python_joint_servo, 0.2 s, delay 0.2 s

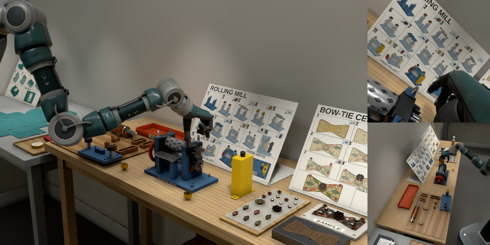R joints -16 21 73 97 40 -68 -26, 210 -663 155, 8 -11 -99, 77 -63 14, 49, tips 15 4 125, 17 91 127, 6 45 91, -10 41 66, -22 39 60. Torso joints 892. Base. Camera -1207 -813 648, 95 13 -29, 14 -99 0
arm.servo_j([-0.282, 0.358, 1.273, 1.687, 0.701, -1.193, -0.457])
arm.gripper.move(0.049)
arm.move_thumb(0.015, 0.004, 0.125)
arm.move_index(0.017, 0.091, 0.127)
arm.move_middle(0.006, 0.045, 0.091)
arm.move_ring(-0.010, 0.041, 0.066)
arm.move_little(-0.022, 0.039, 0.060)
torso.move(0.892)
base.move(0.000, 0.000, 0.000)

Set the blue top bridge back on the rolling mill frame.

arm.gripper.move(0.096)
arm.move_thumb(0.015, -0.012, 0.123)
arm.move_index(0.023, 0.105, 0.124)
arm.move_middle(0.006, 0.106, 0.125)
arm.move_little(-0.021, 0.039, 0.060)
